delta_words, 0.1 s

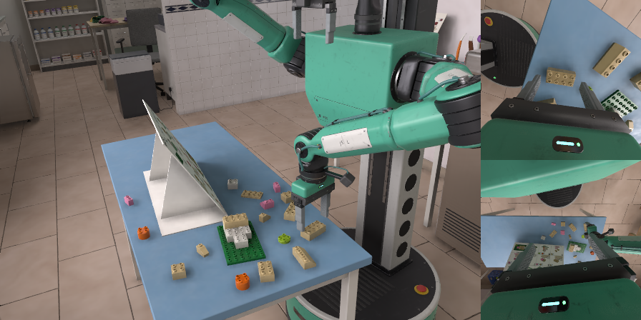R 180 177 1101, 0 100 0, 56 0 -83, 110. L 150 598 877, 0 100 0, -77 0 -64, 80. Base. Camera 645, -3 43 90, 100 6 0

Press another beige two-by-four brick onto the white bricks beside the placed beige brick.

R right 0 L down 18 B500500500
